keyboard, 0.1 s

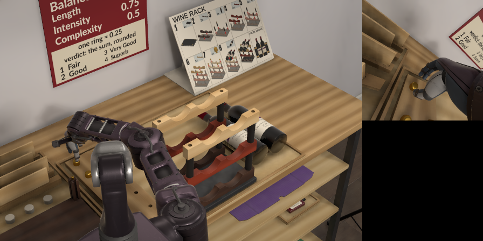R -333 1142 1328, 0 100 0, -42 0 91, 33, tips 12 16 104, 20 62 105, 6 62 105, -9 34 56, -18 33 50. Base. Camera 1209, 0 61 79, 100 1 0

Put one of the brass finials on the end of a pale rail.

> f2
